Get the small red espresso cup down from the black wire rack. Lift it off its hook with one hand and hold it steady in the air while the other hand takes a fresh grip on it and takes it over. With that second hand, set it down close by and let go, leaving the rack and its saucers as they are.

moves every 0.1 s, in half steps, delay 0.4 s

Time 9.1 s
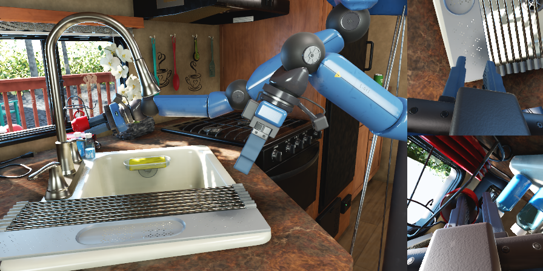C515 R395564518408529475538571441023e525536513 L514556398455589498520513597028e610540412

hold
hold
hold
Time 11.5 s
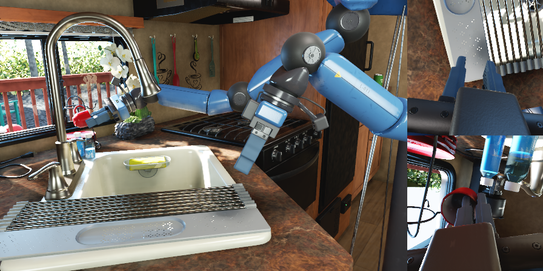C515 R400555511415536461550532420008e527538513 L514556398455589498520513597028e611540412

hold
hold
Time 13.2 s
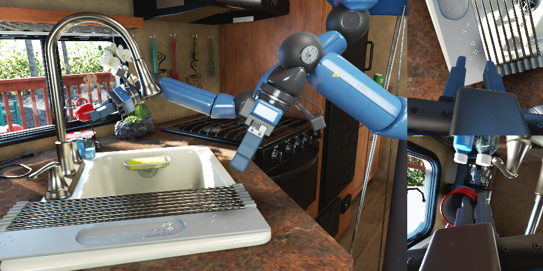C515 R409548500419537455558540429008e532545509 L512556401453588501530515594028e610540412

R561488480527478509500 L483492527497522505500
R564494483526478511500 L485490527494522507500
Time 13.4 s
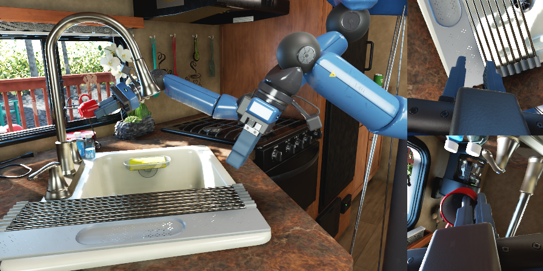C515 R414545497421538452561549438008e534548508 L510555403451587503536517592028e609539413

R569500488526480511500 L485490529494522507500
R572502493527482509500 L485490529496522507500
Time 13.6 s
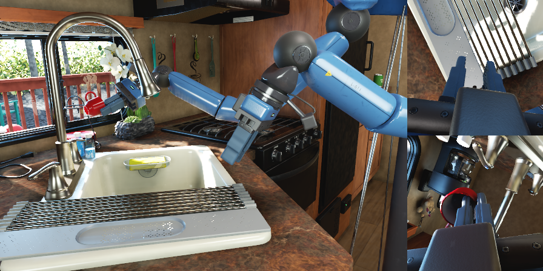C515 R420544494424541450564557449008e537550507 L508554407450587507544519588028e608538413

R573508495529482509500 L485490529496522507500
R575514496529480509500 L487490530496522507500
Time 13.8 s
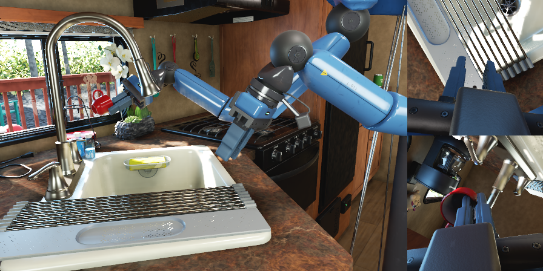C515 R425543493426543448565562457008e538552507 L506553409449586509549521585028e608537414

R577518498529480507500 L487488528496520507500
R577522498529482507500 L485488527496520507500
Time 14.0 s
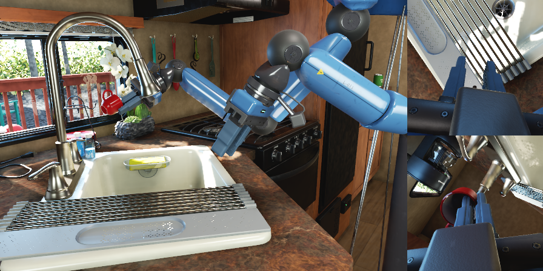C515 R433543491428545448566569469008e542555506 L505552412448585511556524580028e607537415

R576526494529482507500 L487488530496522507500
R572528491527480507500 L487490530494522509500
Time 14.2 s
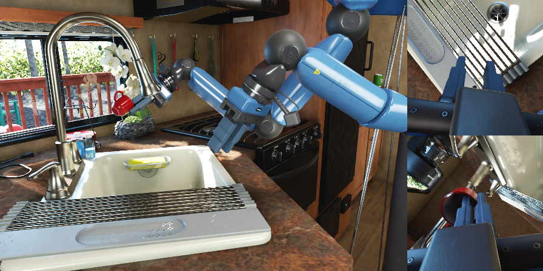C515 R444545491430549448564575485008e549560505 L503551416446583515563527573028e606535416

R566528483527480509500 L487488530494520509500
R561528478527480509500 L487488530496520509500
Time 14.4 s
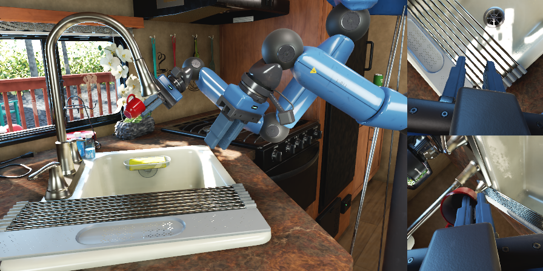C515 R452547490432553449563578498008e554563504 L501550419446582518568530567028e605534416

R551526467525478508500 L489488530496522509500
R542522461525476508500 L489488530496522509500
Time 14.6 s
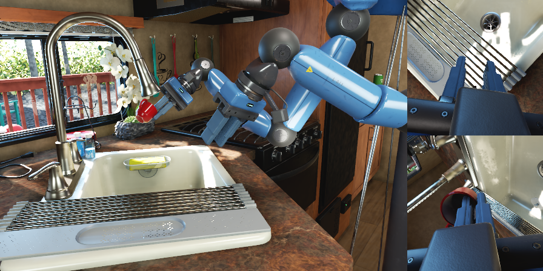C515 R460550489435557450560579511008e559566503 L499549423445581521572534560028e605533417

R536516453525476508500 L489486530496520509500
R530512445522474510500 L488486532495520511500
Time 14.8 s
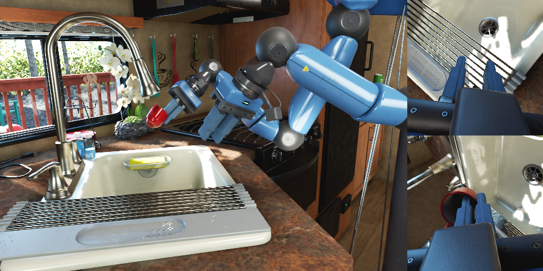C515 R467553487436560452556579524008e565569501 L498547426444579524576537554028e604532418

R525506440520474509500 L488486532495520511500
R521502437518474509500 L491486529496518509500
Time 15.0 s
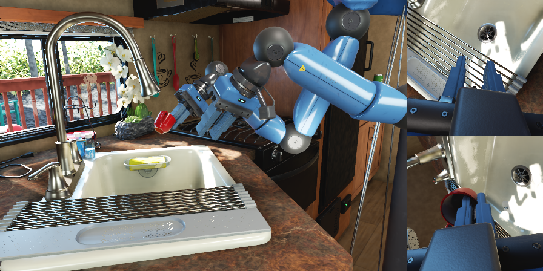C515 R471555484438562452552578533008e567570500 L497546429443578527578540548028e604532418

R520498437518474511500 L492488525496516509500
R517496438516476510500 L493492521496514507500
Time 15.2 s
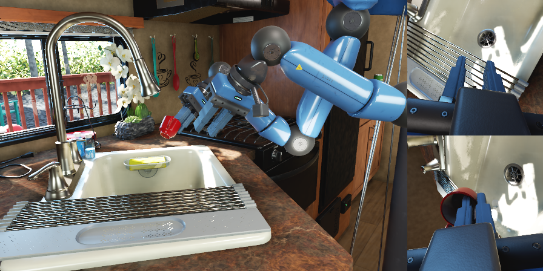C515 R475557478440564452546576545008e569571498 L495545432443576530580544541028e603531419

R514496450511480507500 L496492517499510506500
R508496467507486506500 L497492512499506506500
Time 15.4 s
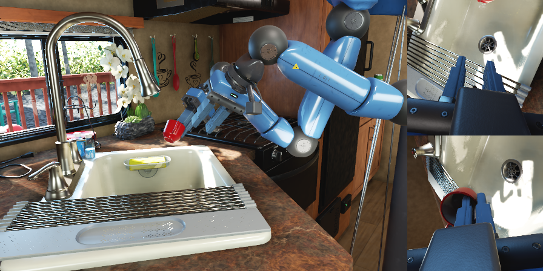C515 R477558471443566451538574556008e571571496 L494543436442575533581548534028e602530420

R504496484
hold
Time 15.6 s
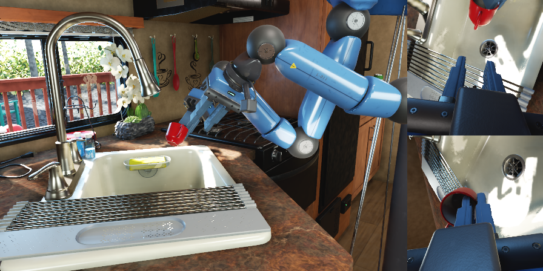C515 R480557462446568450527570566008e571571493 L493542439442573536581551527028e602528421

hold
L488510505503502497500
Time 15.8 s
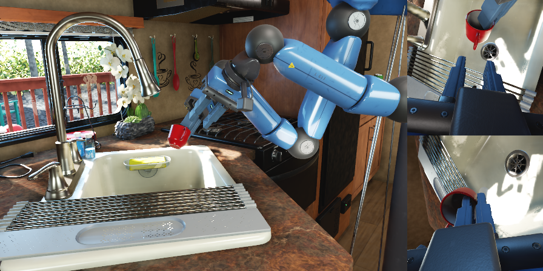C515 R481557459447568449523569569008e570571492 L493542440441572537581553525028e601528421

L477522509503504495500
L472528512505504495500
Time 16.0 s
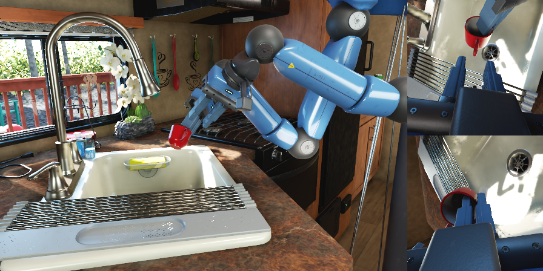C515 R481557458447568449521569570008e570571491 L492541440441572537581554525028e602528422

L474528514505504497500
L478524513
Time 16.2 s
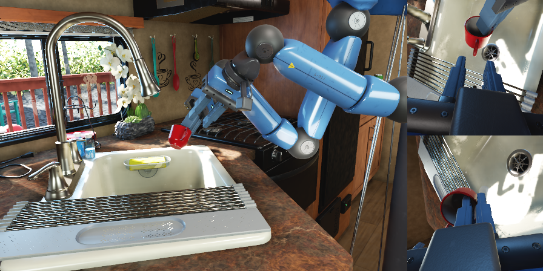C515 R481557458447568449521569569008e570571491 L492542441441572537581553525028e602529422

L483522512
L487520511500500500500
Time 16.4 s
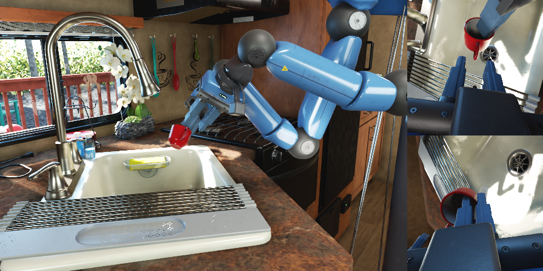C515 R481557458447568449522569569008e570571491 L489545442444573539583551524028e600525422

L487516509
L492510506
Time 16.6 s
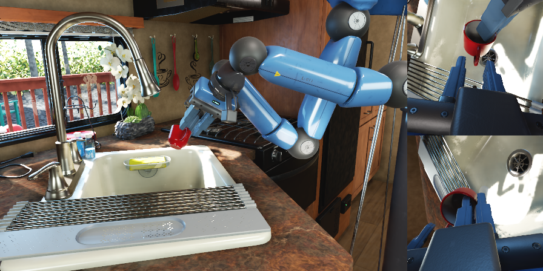C515 R481557458447568449522569569008e570571491 L486548443445573541583550524028e598521422

hold
hold
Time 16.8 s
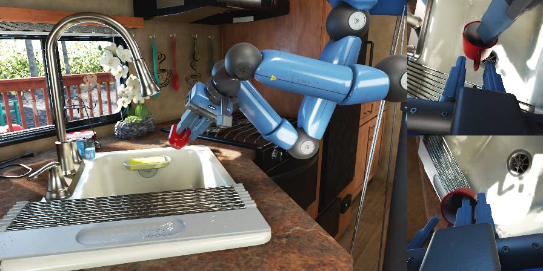C515 R481557458447568449522569569008e570571491 L484551445445573541584550524028e596516423

hold
hold
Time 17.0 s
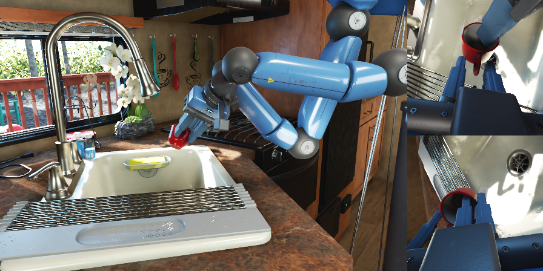C515 R481557458447568449522569569008e570571491 L483552446445573542584550524028e595514423

L500498500500500500472
hold
hold
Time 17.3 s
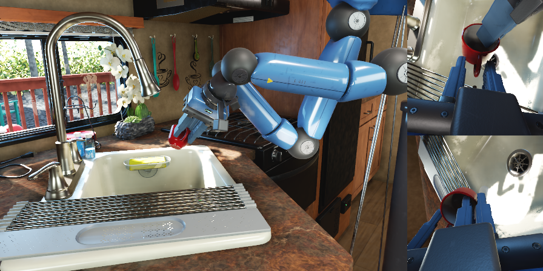C515 R481557458447568449522569569008e570571491 L483552446445573541583550524028e595514423

hold
hold
hold
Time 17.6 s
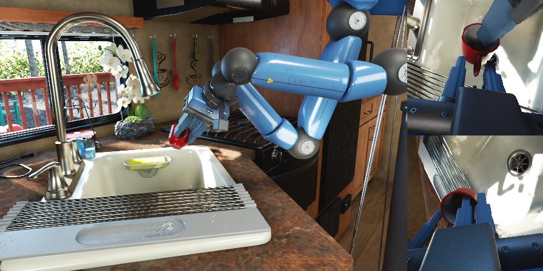C515 R481557458447568449522569569008e570571491 L483552446445573541584550524028e595514423

hold
hold
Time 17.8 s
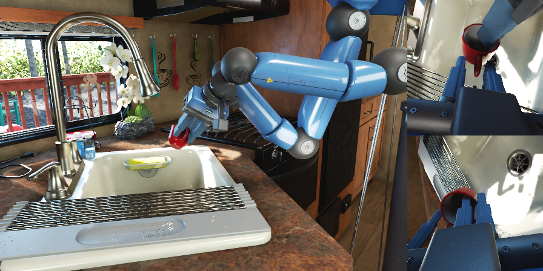C515 R481557458447568449522569569008e570571491 L483552446445573541584550524026e595514423

L500498498
hold
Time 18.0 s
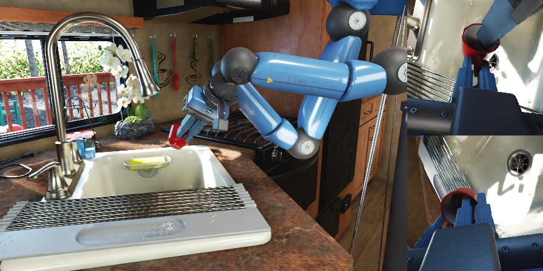C515 R480557458447568449522569569008e570571491 L483553446445573541584549523005e595514423

hold
R502500500500498502514
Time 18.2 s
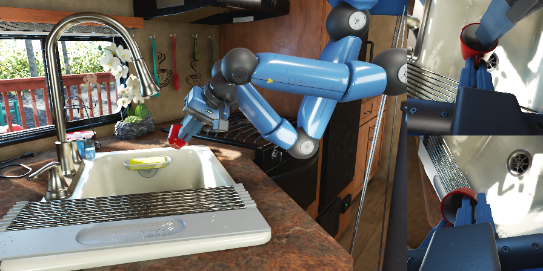C515 R480557458447568450523569569008e570571491 L483553446445573541584550523005e595514423

hold
hold
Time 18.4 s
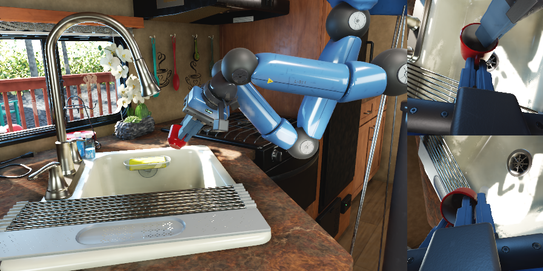C515 R480557458447568449523569569008e570571491 L483553446445573541583550524005e595515423

R504500501
hold
hold
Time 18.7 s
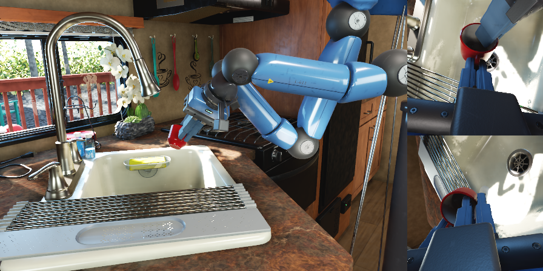C515 R480557458447568449522569569008e570571491 L483553446445572541583550524005e595515423

hold
hold
